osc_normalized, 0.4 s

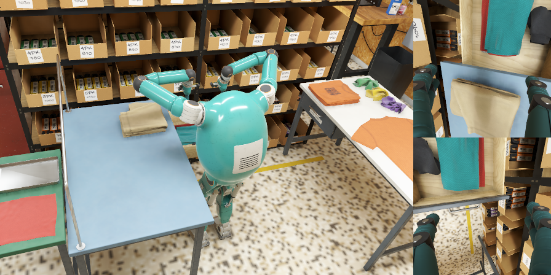R 383 -139 990, 34 -3 -94, 93 -11 35, 126, tips 0 -75 146, 12 74 147, -12 74 147. L 417 92 991, 35 -6 -94, -93 13 -35, 126, tips 0 76 146, 12 -74 147, -12 -74 147. Base. Camera -1260 919 2279, 65 -40 -65, -45 -89 10

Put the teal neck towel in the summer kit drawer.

[-0.014, -0.070, 0.126, -0.012, -0.015, 0.001, -1.00, 0.000, 0.000, 0.000, 0.000, 0.000, 0.000, 0.000, 0.000, 0.000, 0.000, 0.016, 0.125, 0.006, -0.009, 0.007, -1.00, 0.000, 0.000, 0.000, 0.000, 0.000, 0.000, 0.000, 0.000, 0.000, 0.000, 0.000, 0.000]
